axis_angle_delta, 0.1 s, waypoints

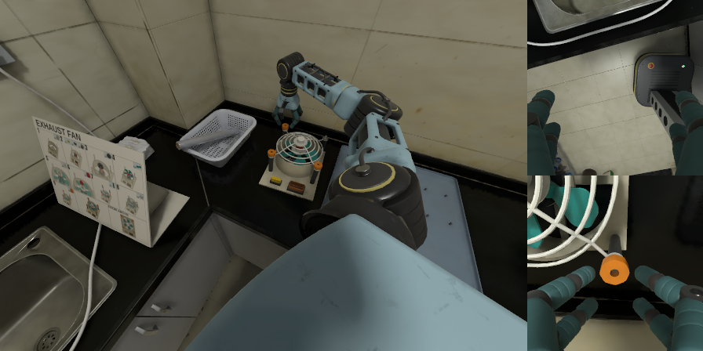R 463 -604 121, 5 -14 -99, 94 35 0, 37, tips 19 -27 131, 19 27 131, -19 27 131, -19 -26 131. L 231 391 296, 0 0 -100, 0 -100 0, 112, tips 19 66 131, 19 -66 131, -19 -66 131, -19 66 131. Base. Head -48 51. Camera 102 -57 564, 42 -46 -78, -74 -67 0

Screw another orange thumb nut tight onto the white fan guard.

right position: 0.8 0.5 0.0; rotation: 0.00 0.00 1.00 32.5; thumb: 0.0 0.0 0.0; index: 0.0 0.0 0.0; middle: 0.0 0.0 0.0; ring: 0.0 0.0 0.0
left position: 0.0 0.0 0.0; rotation: -0.17 -0.98 -0.06 0.1
base: 0.0 0.0 0.0
head: 0.4 0.0
